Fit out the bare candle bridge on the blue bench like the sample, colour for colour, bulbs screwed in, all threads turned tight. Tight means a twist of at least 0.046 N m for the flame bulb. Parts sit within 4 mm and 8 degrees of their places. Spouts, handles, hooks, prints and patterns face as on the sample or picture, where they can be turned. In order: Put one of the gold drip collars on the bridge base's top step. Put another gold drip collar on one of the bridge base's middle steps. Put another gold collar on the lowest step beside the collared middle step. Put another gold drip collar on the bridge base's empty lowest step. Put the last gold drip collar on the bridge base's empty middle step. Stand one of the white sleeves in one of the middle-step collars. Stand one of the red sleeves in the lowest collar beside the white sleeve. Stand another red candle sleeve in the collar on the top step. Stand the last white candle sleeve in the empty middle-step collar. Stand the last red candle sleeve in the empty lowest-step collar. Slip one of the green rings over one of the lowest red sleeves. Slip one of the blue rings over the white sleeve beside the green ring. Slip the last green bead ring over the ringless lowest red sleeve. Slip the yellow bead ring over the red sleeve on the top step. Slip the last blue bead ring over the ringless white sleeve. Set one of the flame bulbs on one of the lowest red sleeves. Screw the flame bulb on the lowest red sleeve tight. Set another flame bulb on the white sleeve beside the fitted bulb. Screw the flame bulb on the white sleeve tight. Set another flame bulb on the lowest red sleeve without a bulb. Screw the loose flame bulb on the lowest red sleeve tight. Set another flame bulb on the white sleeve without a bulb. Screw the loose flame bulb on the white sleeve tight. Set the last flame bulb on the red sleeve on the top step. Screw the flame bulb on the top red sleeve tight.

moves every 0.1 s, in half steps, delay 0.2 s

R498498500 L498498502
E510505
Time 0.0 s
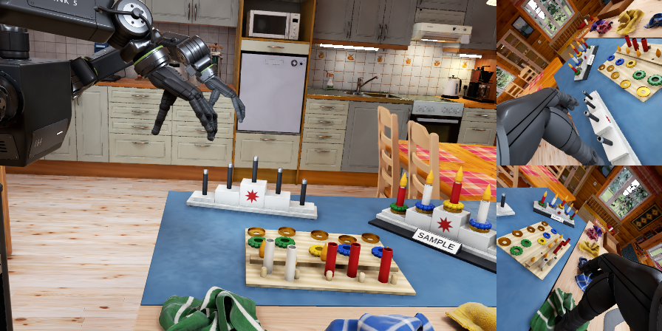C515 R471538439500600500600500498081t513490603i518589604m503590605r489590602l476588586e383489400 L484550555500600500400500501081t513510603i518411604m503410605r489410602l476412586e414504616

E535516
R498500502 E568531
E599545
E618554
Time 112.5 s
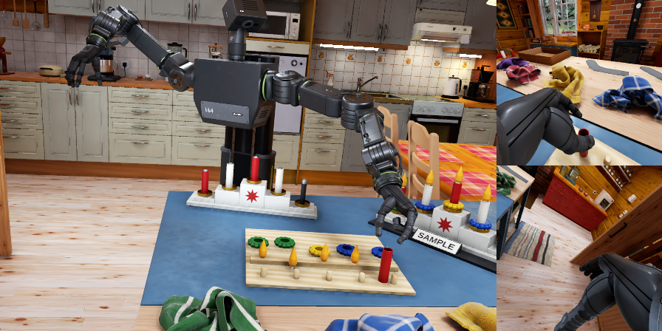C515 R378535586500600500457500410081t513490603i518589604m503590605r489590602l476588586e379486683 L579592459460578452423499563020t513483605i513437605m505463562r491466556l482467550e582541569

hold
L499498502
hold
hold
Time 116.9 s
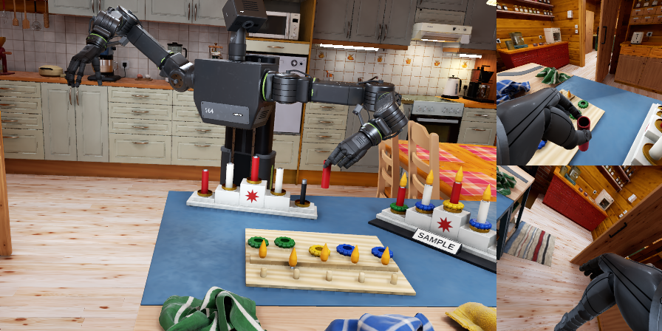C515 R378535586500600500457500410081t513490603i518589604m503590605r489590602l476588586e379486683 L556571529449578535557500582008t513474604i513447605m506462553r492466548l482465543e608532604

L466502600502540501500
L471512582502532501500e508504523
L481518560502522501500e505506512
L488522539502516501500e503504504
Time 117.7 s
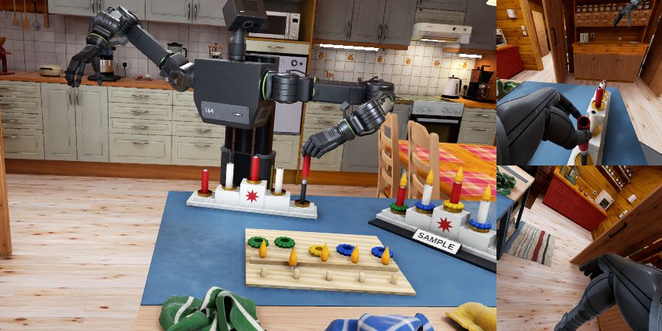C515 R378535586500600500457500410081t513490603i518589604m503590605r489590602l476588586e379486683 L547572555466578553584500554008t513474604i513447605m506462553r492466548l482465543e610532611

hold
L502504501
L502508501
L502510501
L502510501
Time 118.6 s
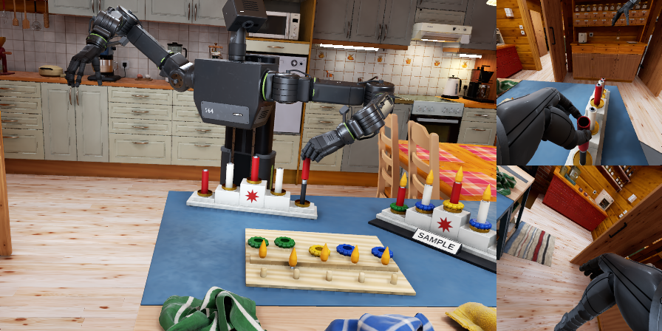C515 R378535586500600500457500410081t513490603i518589604m503590605r489590602l476588586e379486683 L547575555466578554585500553008t513474604i513447605m506462553r492466548l482465543e610533611

L499530502
L499538502
L499546502
L501550503
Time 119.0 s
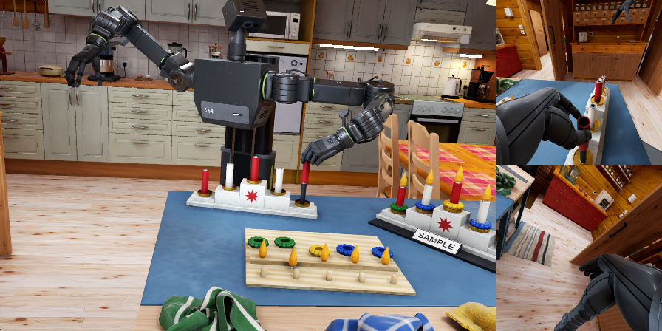C515 R378535586500600500457500410081t513490603i518589604m503590605r489590602l476588586e379486683 L547578555467578553585500553008t513474604i513447605m506462553r492466548l482465543e610533610

L501552503t500488496r500499499l500499499
L501550503
L501548503
L501542503
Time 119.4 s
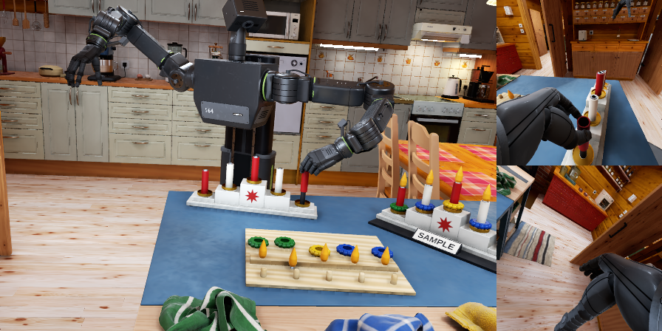C515 R378535586500600500457500410081t513490603i518589604m503590605r489590602l476588586e379486683 L547586555467578553585500553008t513474604i513447605m506462553r492466548l482465543e609533609

L499532502
L501522503
hold
hold
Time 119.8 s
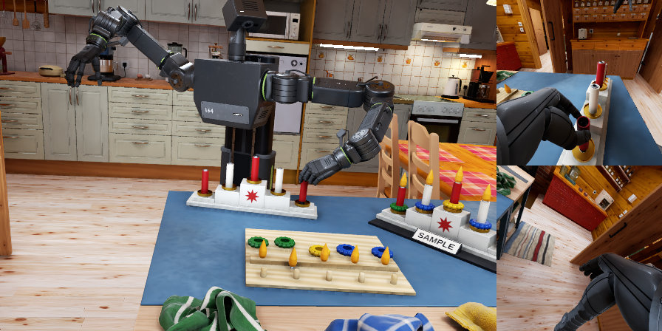C515 R378535586500600500457500410081t513490603i518589604m503590605r489590602l476588586e379486683 L547593555467578553585500553008t512474604i513446605m506462553r492465547l481464542e608533606

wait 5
L502500501
hold
hold
hold
L501498503t501494499i501506499
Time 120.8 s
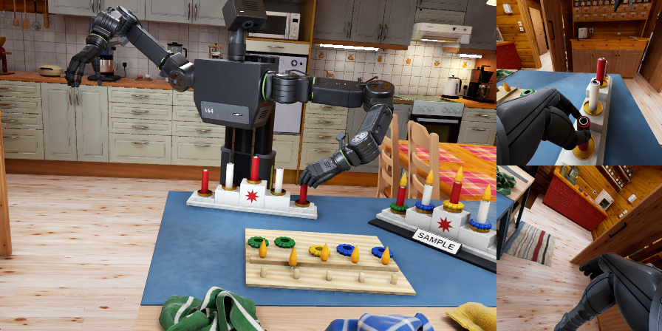C515 R378535586500600500457500410081t513490603i518589604m503590605r489590602l476588586e379486683 L547594555467578553585500553007t512474604i513446605m506462553r492465547l481464542e608533606

L502494501t499500500i500501500
L500482500t500501500i500499500
L497468496t500502500i500499500
L492456477496498498500t500502500i500498500
L485452453495496497500t500503500i500498500
L474466422493494496500t500509500i500492500m500501504r500500503l500501503
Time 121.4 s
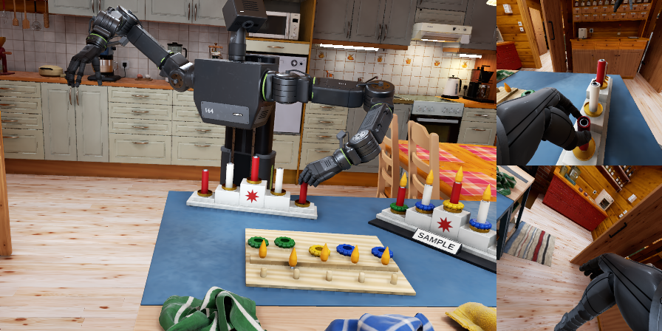C515 R378535586500600500457500410081t513490603i518589604m503590605r489590602l476588586e379486683 L547593555467578553585500553010t512476604i513444606m506462553r492465547l481464542e608533606

L465488397492492493500t501515500i500487500m500500505r500501503
L460512380489490492500t501519500i500483500m500500505r500501506l500501503
L457528374485488490500i500486500m500500505l501502504
L457540374483488489500m499501504l501501503
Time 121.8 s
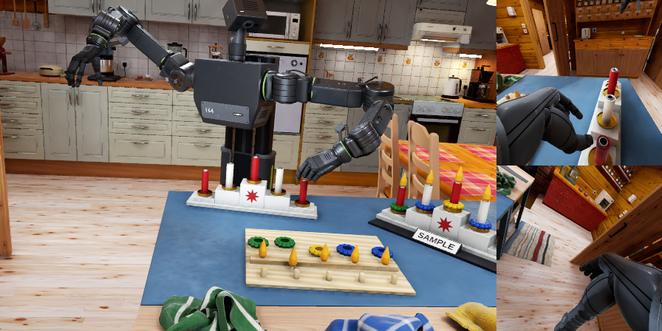C515 R378535586500600500457500410081t513490603i518589604m503590605r489590602l476588586e379486682 L545587545467580550584500555021t512484605i513437606m506463556r492465549l481465544e606533600

L458548377482486488500m499501504r500500502l500500502e438510405
L460552378482488488500r500500502l500500501
L460554378483488489500l500501502
L462552386485490490500
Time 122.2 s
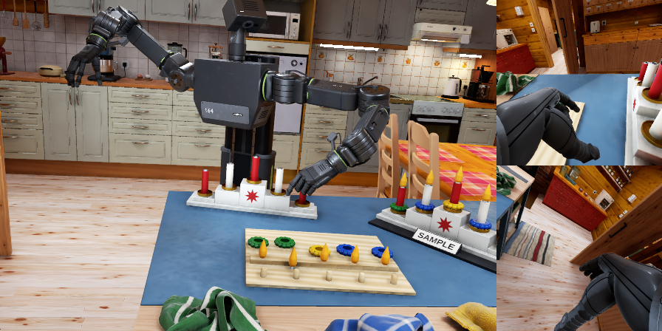C515 R378535586500600500457500410081t513490603i518589604m503590605r489590602l476588586e379486683 L538593525469585542580500560042t513498605i513423606m505463561r492466553l482467548e598535585

L465550397487490491500r500500501
L470544413490492492500
L477538430492494493500
L482532449
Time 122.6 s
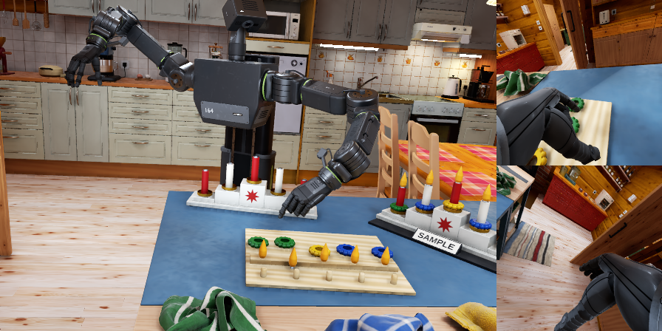C515 R378535586500600500457500410081t513490603i518589604m503590605r489590602l476588586e379486683 L532601506471589535577500564043t513498605i513423606m505464562r492466555l482468550e585538571

L489526466
L493516480496498498500
L498508492
hold
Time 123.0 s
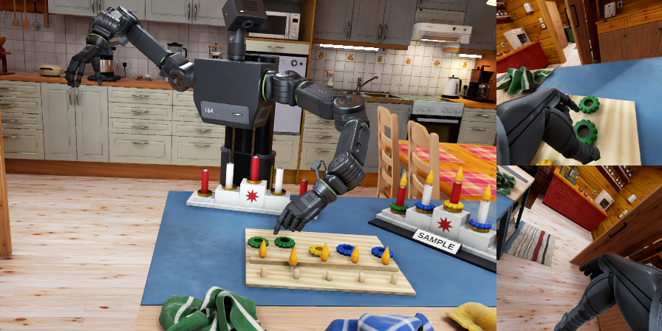C515 R378535586500600500457500410081t513490603i518589604m503590605r489590602l476588586e379486683 L529607496473591531575500566043t513498605i513423606m505464562r492466555l482468550e574543564

hold
hold
L501514503
L501530503e488528498
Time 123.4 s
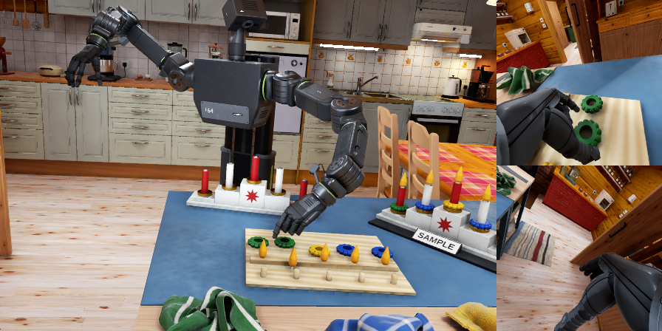C515 R378535586500600500457500410081t513490603i518589604m503590605r489590602l476588586e379486683 L529608495473591531575500566043t513498605i513423606m505464562r492466555l482468550e574543564

L499538502e483534498
L501538503500498500500
L501526503
hold
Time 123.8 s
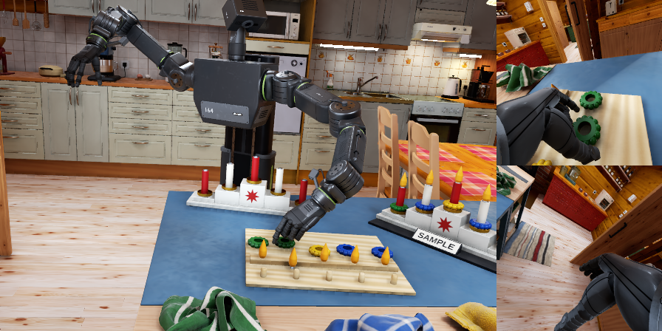C515 R378535586500600500457500410081t513490603i518589604m503590605r489590602l476588586e379486683 L529612495473591530575500566043t513498605i513423606m505464562r492466555l482468550e573546564

hold
Lt500499500i500499500
Lt500494500i500504500m500500499r500500499
Lt500489500i500509500m501500497r500500497l501500498
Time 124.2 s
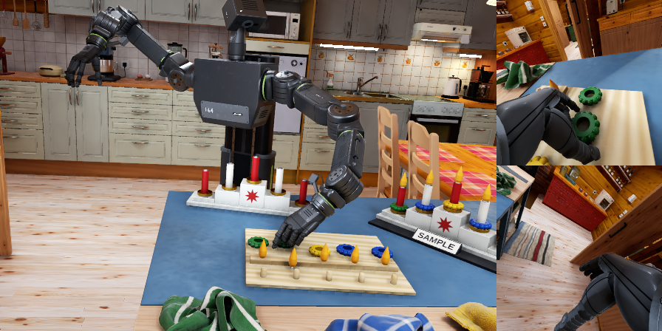C515 R378535586500600500457500410081t513490603i518589604m503590605r489590602l476588586e379486683 L529614495473591530574500567042t513498604i513423606m505464562r492466555l482468550e572548564

Lt500488500i500511500
Lt500489500i501511500m500500497
L498500504t500491500i501509500m500500497r500500498l501500498
L501488507t499491499i500509499r500500498
L504476518m500500497r500500498l501500498
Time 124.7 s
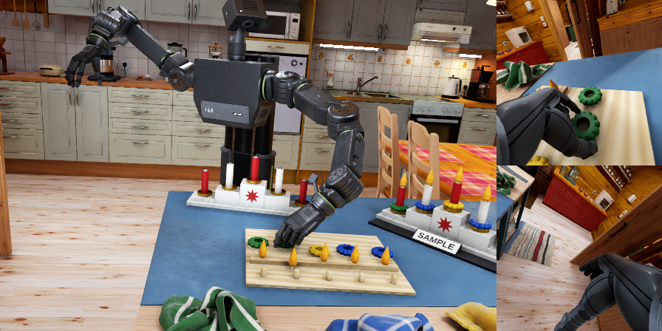C515 R378535586500600500457500410081t513490603i518589604m503590605r489590602l476588586e379486683 L529614495473591530574500567032t514491605i513429606m506463559r492466553l482468548e572548564

L511460538t500490499i500508499r500500498l500500498
L517450564t501491499m500500497r500500498
L526442590r500500498l500500498
L532436609r500499498l500499498
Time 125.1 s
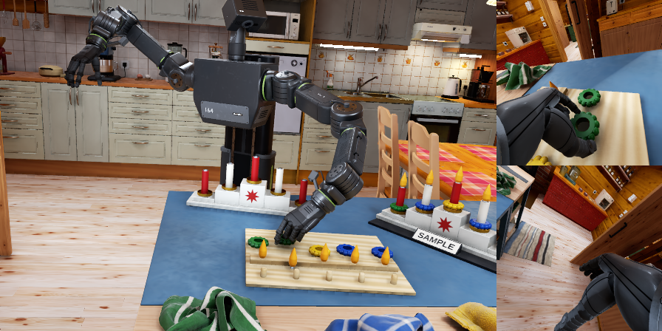C515 R378535586500600500457500410081t513490603i518589604m503590605r489590602l476588586e379486683 L529612497473591530574500567030t513490604i512430605m505463556r492466551l483468546e576546565

L535432619m500499498
L537430625
L536432627
L536432627r499499499l500499500
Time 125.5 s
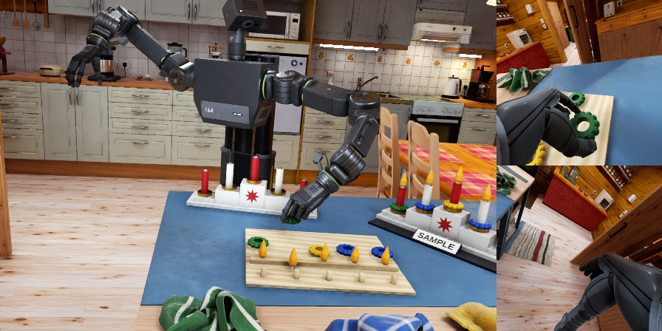C515 R378535586500600500457500410081t513490603i518589604m503590605r489590602l476588586e379486683 L535602514473592529574500567030t513489604i513430605m505463553r492465548l482467544e595537581

L537434629e565468615
L537438629e556474619
L535448624e546480621
L532458613
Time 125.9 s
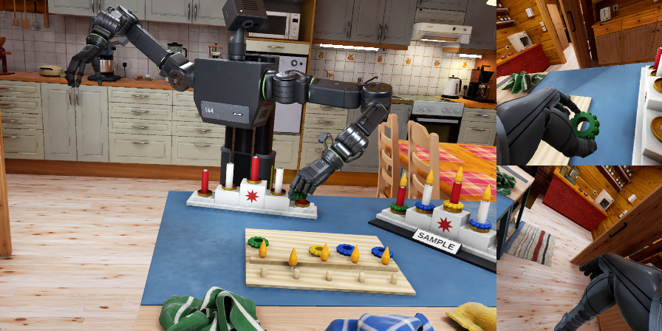C515 R378535586500600500457500410081t513490603i518589604m503590605r489590602l476588586e379486683 L540593530473592529574500567031t513489604i513430605m505462552r491465548l482466543e604533595

L528476599
L524492581
L516506559
L509516537
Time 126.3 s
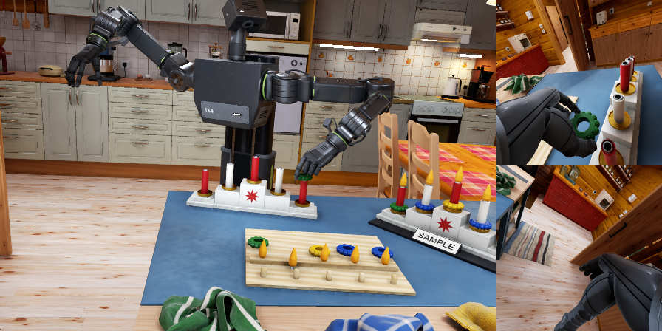C515 R378535586500600500457500410081t513490603i518589604m503590605r489590602l476588586e379486683 L545586550473592529574500567031t513489604i513430605m505462552r491465548l482466543e611529616

L506514519
hold
hold
hold
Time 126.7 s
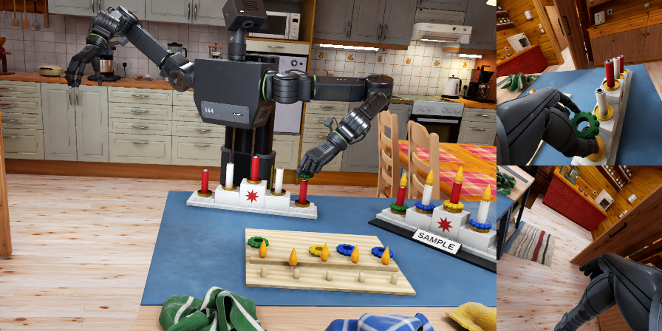C515 R378535586500600500457500410081t513490603i518589604m503590605r489590602l476588586e379486682 L547587555473591530574500567031t513489604i513430605m505462552r491465548l482466543e611529619

hold
L500502504
L499506502501500498500
L499508502
L499508502
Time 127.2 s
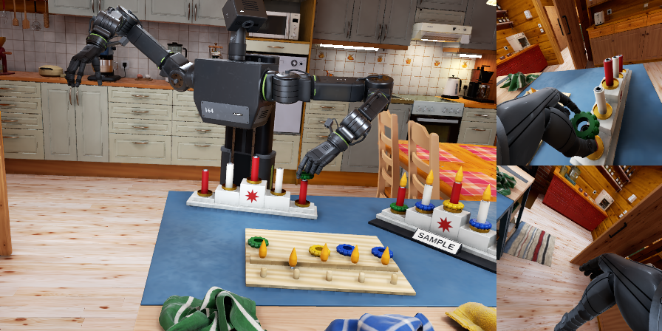C515 R378535586500600500457500410081t513490603i518589604m503590605r489590602l476588586e379486683 L547588556473591530574500567031t513489604i513430605m505462552r491465548l482466543e611529619

L501508503
L501508503498500499500
L501508503
L499506502
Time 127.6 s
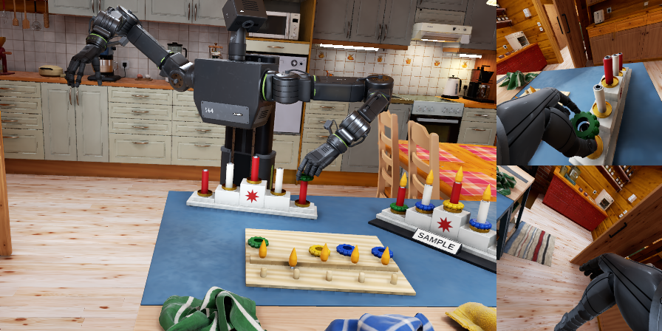C515 R378535586500600500457500410081t513490603i518589604m503590605r489590602l476588586e379486683 L547590556474591531574499567031t513489604i513430605m505462552r491465548l482466543e611529619

L499504502
hold
hold
L501500503
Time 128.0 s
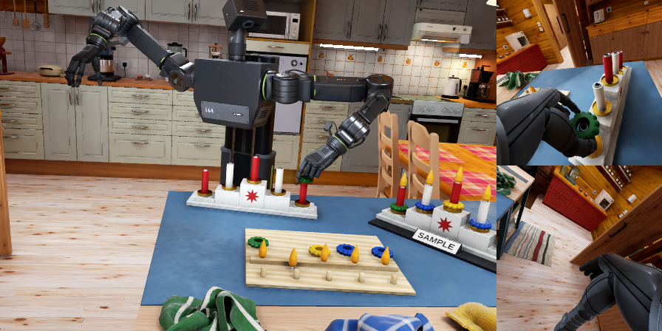C515 R378535586500600500457500410081t513490603i518589604m503590605r489590602l476588586e379486683 L547591556474592530574499567031t513489604i513430605m505462552r491465548l482466543e611529618

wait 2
L501508503
L499520502
L499536502
L499548502
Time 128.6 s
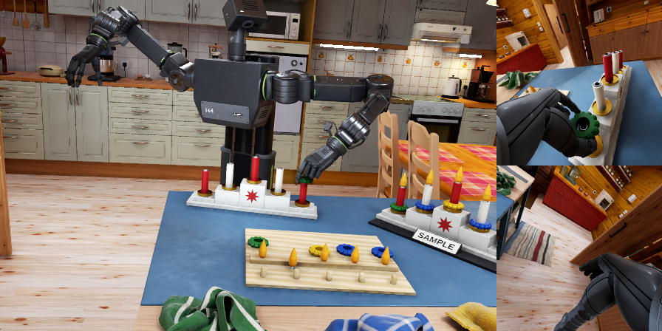C515 R378535586500600500457500410081t513490603i518589604m503590605r489590602l476588586e379486683 L547591556474592530574499567031t513489604i513430605m505462552r491465548l482466543e611529618

L501556503
L501558503
L501552503
L501544503
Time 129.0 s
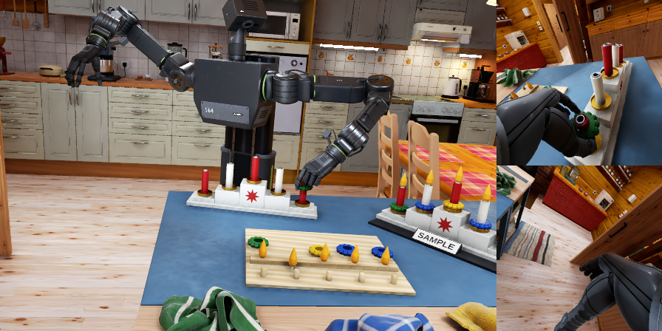C515 R378535586500600500457500410081t513490603i518589604m503590605r489590602l476588586e379486683 L547599556474592530574499567031t513489604i513430605m505462552r491465548l482466543e611530615

L501532503
L499522502
L499512502
hold
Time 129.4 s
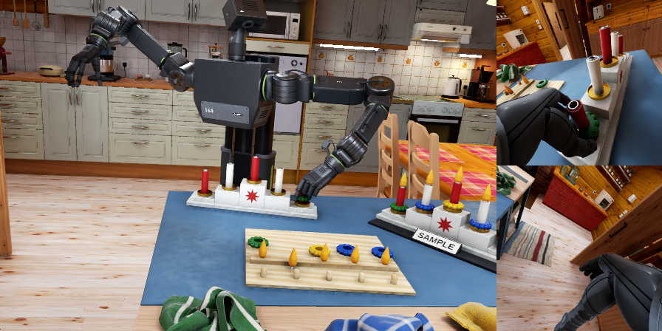C515 R378535586500600500457500410081t513490603i518589604m503590605r489590602l476588586e379486683 L547605556474592530574499567031t513489604i513430605m505462552r491465548l482466543e610531613

hold
hold
hold
Lt500496500i500504500
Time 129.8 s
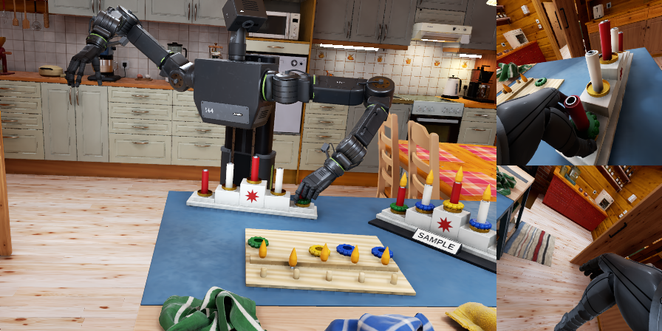C515 R378535586500600500457500410081t513490603i518589604m503590605r489590602l476588586e379486683 L547607556474592530574499567031t513489604i513430605m505462552r491465548l482466543e610531612

L502494501t499500500i500501500
L502484496t500501500i500499500
L505476487500498500500t500502500i500498500
L511474463500494500500t500502500i500498500
L519476435500488500500t500503500i500497500
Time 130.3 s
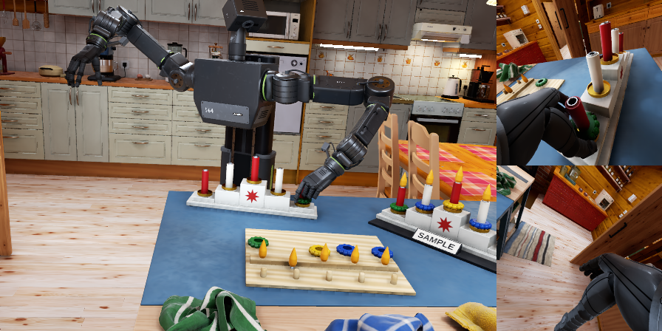C515 R378535586500600500457500410081t513490603i518589604m503590605r489590602l476588586e379486683 L547606555474592530574499567033t513491604i512429605m505462552r491465548l482466543e610531612

L527484408500482500500t500507500i500495500m500501504r500500501l500501502
L535490387500478500500t500506500m500500505r501503503l501502503
L539496375499472502500m500500506r500501505l500501504
L540500369499466502500m500500505
